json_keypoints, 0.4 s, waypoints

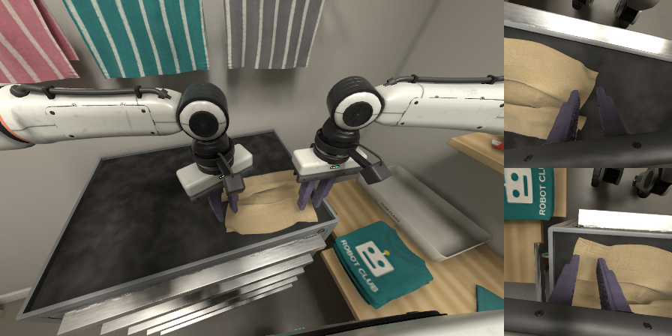R 368 -188 1007, 0 0 -100, -6 100 0, 29. L 372 20 1008, 0 -1 -100, -48 88 -1, 28. Base. Head -8 45. Camera 150 -11 1373, 70 -10 -71, -14 -99 0
{"right": {"points": [368.2, -188.7, 1126.6, 369.6, -212.7, 1006.5, 366.6, -163.9, 1006.6]}, "left": {"points": [371.5, 21.0, 1127.5, 360.6, 41.3, 1007.3, 383.5, -0.8, 1007.7]}, "base": [0.0, 0.0, 0.000], "head": [-0.139, 0.787]}

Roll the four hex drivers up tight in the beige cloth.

{"right": {"points": [361.7, -188.9, 1123.2, 365.8, -211.7, 1003.2, 361.2, -166.0, 1003.2]}, "left": {"points": [366.0, 17.0, 1126.2, 357.2, 39.3, 1006.2, 377.3, -4.3, 1006.2]}, "base": [0.2, 0.0, 0.000], "head": [-0.139, 0.784]}
